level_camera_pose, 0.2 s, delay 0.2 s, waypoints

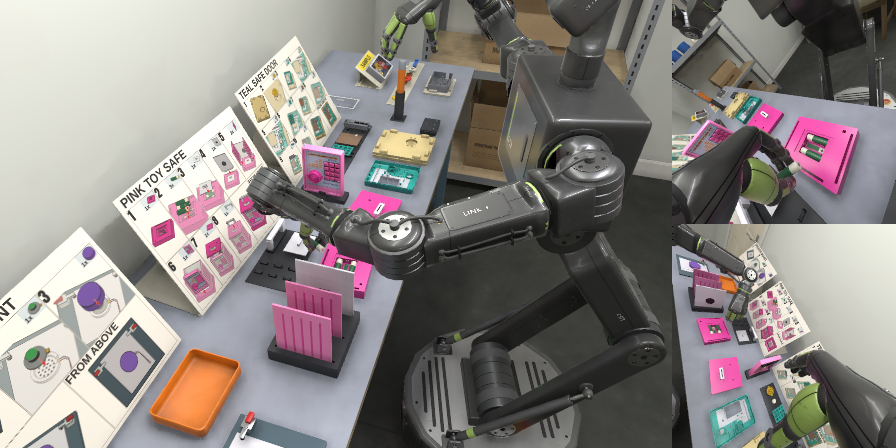R 176 497 1235, 0 100 -1, -94 -1 -33, 96, tips 15 -12 123, 21 106 124, 4 106 125, -13 107 122, -28 104 102. L -50 790 882, -2 100 1, -74 -1 -67, 10, tips 15 -34 124, 24 -59 126, 6 -59 125, -10 -42 59, -22 -41 53. Base. Camera 880, 0 64 77, 100 1 0
R544624559500600499406499467096t500500500i500500500m500500500r500500500l500500500 L487698471498600501426499433010t500500500i500500500m500500500r500500500l500500500 B500500500

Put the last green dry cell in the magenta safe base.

R544624559500600500406500467096 L497700470499600502401500485000t501492498i499504499m500503499r500500501
